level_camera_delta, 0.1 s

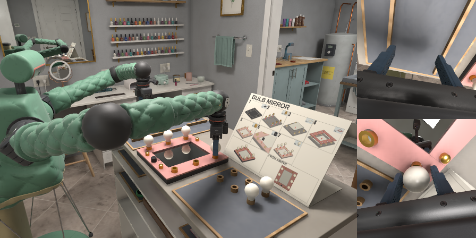R 147 487 949, 0 100 0, 18 0 98, 53. L -187 420 1298, 0 100 0, 53 0 -85, 78. Base. Camera 552, -1 35 94, 100 2 0

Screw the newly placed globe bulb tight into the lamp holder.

R500500500500465500500 L500500500 B500500500
